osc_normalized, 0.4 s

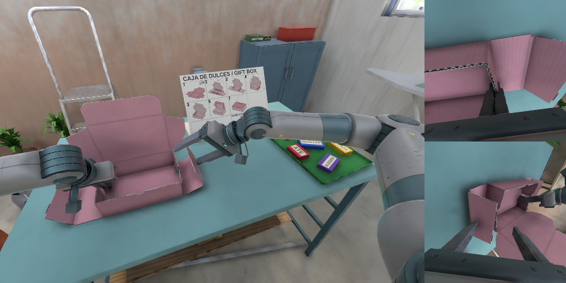R 597 -122 903, 46 65 -61, 3 67 74, 96. L 639 165 819, 51 -1 -86, 3 100 0, 2. Base. Head -21 37. Camera 132 -31 1314, 74 -28 -61, -35 -94 0

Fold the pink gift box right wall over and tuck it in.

[-0.004, -0.061, -0.052, 0.000, 0.000, 0.000, -0.49, 0.000, 0.000, 0.000, 0.000, 0.000, 0.000, 1.00, 0.000, 0.000, 0.000, 0.000, 0.000]
